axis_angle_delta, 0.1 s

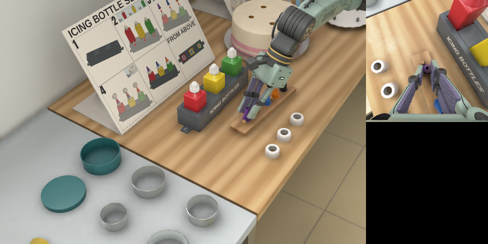R 614 216 42, 24 43 -87, 87 -49 0, 16. Base. Camera 176 1087 869, 45 -60 -66, -82 -56 -5

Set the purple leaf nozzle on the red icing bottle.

position: 0.0 0.4 1.7; rotation: -0.17 0.07 -0.98 1.8; gripper: 1.3
base: 0.0 0.0 0.0
